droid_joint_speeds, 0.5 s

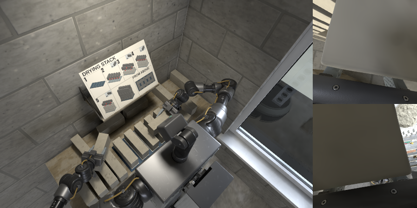R joints 46 74 -60 132 -43 18 55, 353 -214 918, 0 84 -55, -100 -1 -1, 60. L joints 61 72 -83 137 -21 -21 78, 449 208 922, 52 -66 -55, 78 62 -1, 60. Torso joints 694. Base. Camera -63 297 2068, 38 -41 -83, -67 -74 5

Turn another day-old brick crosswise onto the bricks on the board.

[-0.17, 0.09, -0.06, 0.07, 0.13, -0.09, -0.13, 0.55, 0.13, -0.44, -0.08, 0.09, -0.24, 0.08, -0.06, 0.54, 0.000, 0.000, 0.000, 0.000]
